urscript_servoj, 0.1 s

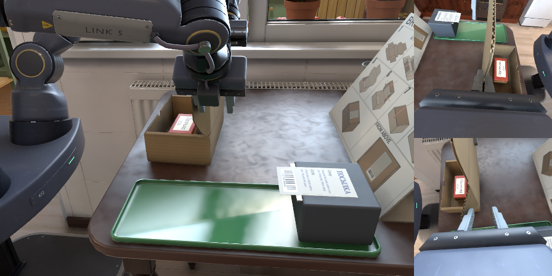R joints 4 40 22 70 4 68 -78, 566 -53 156, 1 61 -79, 100 -1 0, 41. L joints 16 37 14 68 20 80 -100, 555 164 160, -2 -74 -67, -100 3 0, 3. Torso joints 349. Base. Camera 631 -631 410, -13 87 -48, 99 13 -3
servoj([0.0667, 0.6954, 0.3753, 1.2155, 0.0682, 1.1875, -1.3645]) # right
rq_move(159) # right
servoj([0.2720, 0.6437, 0.2457, 1.1908, 0.3458, 1.3932, -1.7379]) # left
rq_move(249) # left
set_torso([0.349])
set_base([0.000, 0.000, 0.0000])

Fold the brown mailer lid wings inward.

servoj([0.1116, 0.6705, 0.4334, 1.3329, 0.1578, 1.0872, -1.4009]) # right
rq_move(137) # right
servoj([0.2712, 0.6402, 0.2444, 1.1963, 0.3490, 1.3801, -1.7294]) # left
rq_move(255) # left
set_base([0.000, 0.000, 0.0002])
